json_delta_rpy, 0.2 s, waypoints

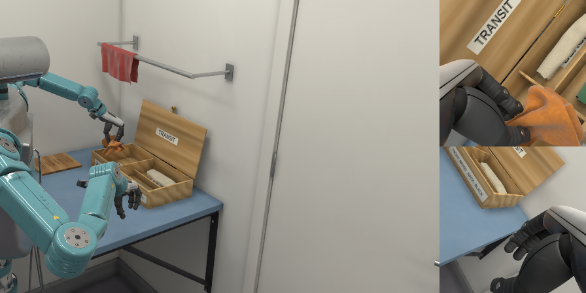R 408 -88 952, 11 13 -98, 65 74 17, 37, tips 15 21 124, 21 73 126, 4 73 125. L 437 492 952, 0 0 -100, -99 -16 0, 7, tips 12 -27 125, 22 -48 125, 4 -50 126. Base. Camera 215 -1366 1675, 33 88 -36, 94 -31 9

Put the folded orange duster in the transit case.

{"right": {"position": {"x": -0.2, "y": 0.1, "z": -0.1}, "thumb": {"thumb_x": 0.2, "thumb_y": -0.3, "thumb_z": 0.0}, "index": {"index_x": 0.0, "index_y": 0.1, "index_z": 0.0}, "middle": {"middle_x": 0.0, "middle_y": 0.1, "middle_z": 0.0}}, "left": {"position": {"x": 12.5, "y": 19.5, "z": -2.4}, "rotation": {"roll": 0.5, "pitch": 0.1, "yaw": 4.4}, "grip": 0.00, "thumb": {"thumb_x": 4.1, "thumb_y": -17.5, "thumb_z": -4.7}, "index": {"index_x": -2.0, "index_y": 9.5, "index_z": -3.9}, "middle": {"middle_x": 0.9, "middle_y": 6.4, "middle_z": -3.4}}}
